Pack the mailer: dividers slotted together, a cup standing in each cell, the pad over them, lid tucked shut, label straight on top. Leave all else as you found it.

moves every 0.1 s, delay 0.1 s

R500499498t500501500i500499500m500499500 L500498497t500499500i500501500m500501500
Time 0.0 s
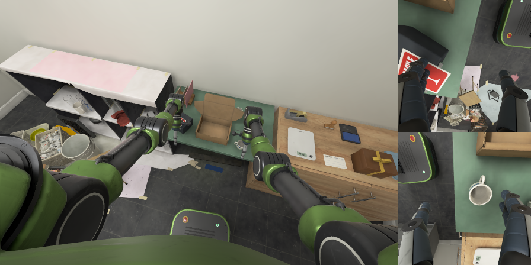C559 R563720356500600500515500599126t500425646i512574647m488574647e559634292 L465721378500600500485500401126t500575645i512426647m488426647e456622321

R496500499502503498500t500509500i500491500m500491500 L501496501502497499500t500491500i500509500m500509500
R490503501505508496500t500512500i500488500m500488500 L504494506506492497500t500488500i500512500m500512500
R480506502509514492500t500511499i500489499m500489499 L506491511511486493500t500489500i500511500m500511500
R471508502513521489500t500510499i500490499m500490499 L508488513516481490500t500489500i500511500m500511500
R463509500516526487500t500511500i500489500m500489500 L509484511520477488500t500489500i500511500m500511500
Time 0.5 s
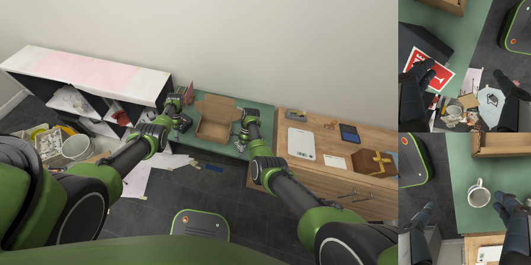C559 R560722356506600505525493597105t500438646i512560647m488560647e557636289 L466719381504600507494507400106t500562646i512439647m488439647e454626317

R458507497518529487500t500512500i500488500m500488500 L509479506523474487500t500489500i500511500m500511500
R454505492519532489500t500512500i500488500m500488500 L508474499525473486500t500489500i500511500m500511500
R450503487519534491500t500512500i500488500m500488500 L508468493526472486500t500489500i500511500m500511500
R446500481519536494500t500512500i500488500m500488500 L507464487526473486500t500489500i500511500m500511500
R444497475519537498500t500512500i500488500m500488500 L506461483526474486500t500489500i500512500m500512500
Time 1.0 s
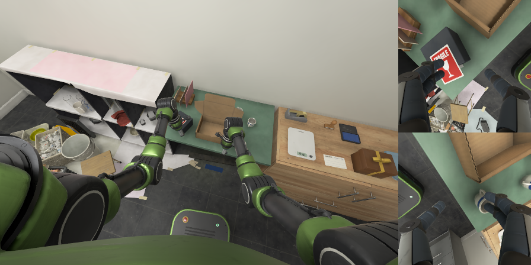C559 R543724356529593522558465574069t500456645i512542647m488542647e549646274 L470710384512590541533535412071t500545646i512456647m488456647e449645293

R442494470518537503500t500512500i500488500m500488500 L504463482523477487500t500489500i500512500m500512500
R442491465517537508500t500512500i500488500m500488500 L503469484519482489500t500488500i500512500m500512500
R442487461516537512500t500512500i500488500m500488500 L502478489513488493500t500488500i500512500m500512500
R444484458515537515500t500512500i500488500m500488500 L501488494508493496500t500487500i500513500m500513500
R447482458513535517500t500507498i500495499m500495499 Lt500495499i500504499m500504499
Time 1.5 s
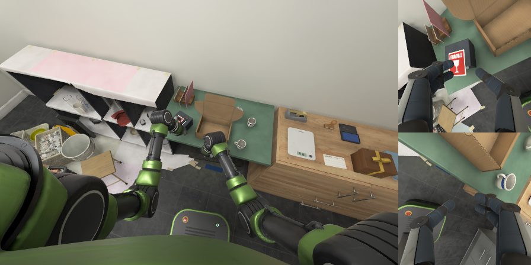C559 R520721344537589527587457525032t500475646i512525647m488525647e546652256 L471698379510574566560549437036t500527646i512474647m488474647e447654268

R452481459511532519500t500502500i500498500m500498500 Lt500487496i500511497m500511497
R460481463509528518500t500506499i500495499m500495499 L501499499t500497499i500502499m500502499
R469484470507522516500t500515495i500488497m500488497 Lt500490497i500508498m500508498
R479488479505515512500t500501500i500499500m500499500 Lt500502501i500500501m500500501
R489494488t500495502i500502501m500502501 Lt500498500i500502500m500502500
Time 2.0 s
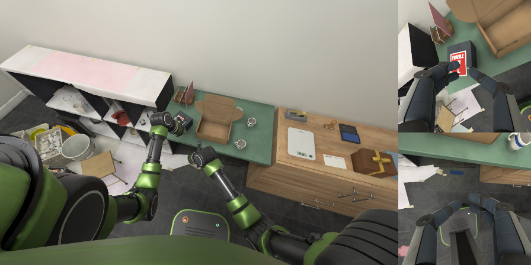C559 R501714329525593527596479481008t500488642i512514645m488514645e551655238 L471697379509573568562550439013t500515643i512484645m488484645e447654266

Lt500504502i500498501m500498501
Li500498501m500498501
hold
hold
R500499498
hold
